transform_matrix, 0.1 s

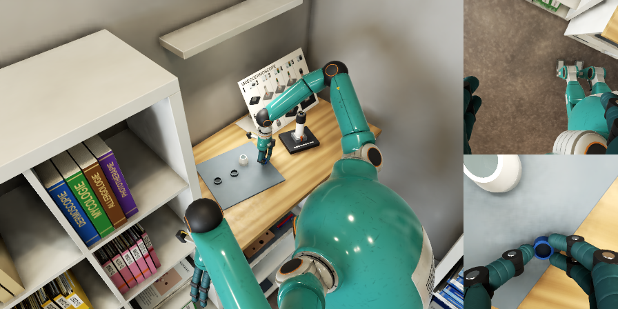R 441 -316 30, 0 1 -100, 4 -100 -1, 15, tips 0 -16 145, 12 16 147, -12 17 147. L 265 339 345, 1 -1 -100, 0 -100 1, 126, tips 0 75 145, 12 -74 147, -12 -74 147. Base. Camera 11 621 1120, 38 -59 -71, -88 -48 -6
right matrix: 0.999 0.038 0.005 0.441 0.038 -0.999 0.006 -0.316 0.005 -0.005 -1.000 0.030; gripper: 0.015; thumb: 0.000 -0.016 0.145; index: 0.012 0.016 0.147; middle: -0.012 0.017 0.147
left matrix: 1.000 0.001 0.005 0.265 0.001 -1.000 -0.006 0.339 0.005 0.006 -1.000 0.345; gripper: 0.126; thumb: 0.000 0.075 0.145; index: 0.012 -0.074 0.147; middle: -0.012 -0.074 0.147
base: 0.000 0.000 0.000

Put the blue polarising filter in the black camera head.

right matrix: 0.999 0.038 0.005 0.440 0.038 -0.999 0.005 -0.317 0.005 -0.005 -1.000 0.035; gripper: 0.001; thumb: 0.000 -0.009 0.143; index: 0.012 0.010 0.145; middle: -0.012 0.011 0.145
